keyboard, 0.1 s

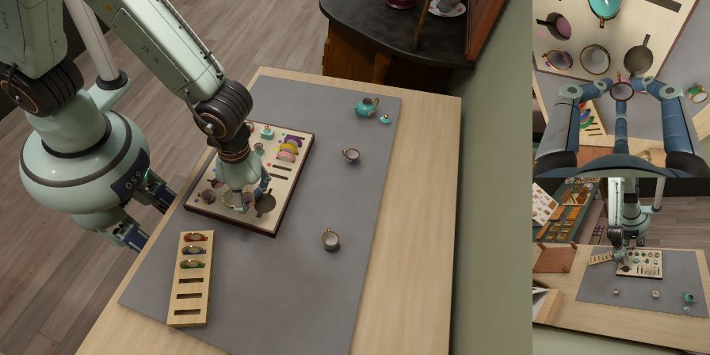R -94 581 382, 1 100 0, 80 -1 -60, 30, tips 0 -22 146, 20 12 146, -21 12 146. Base. Camera 682, -7 80 60, 100 8 0

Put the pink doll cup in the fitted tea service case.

> a14 w14 q10 x15
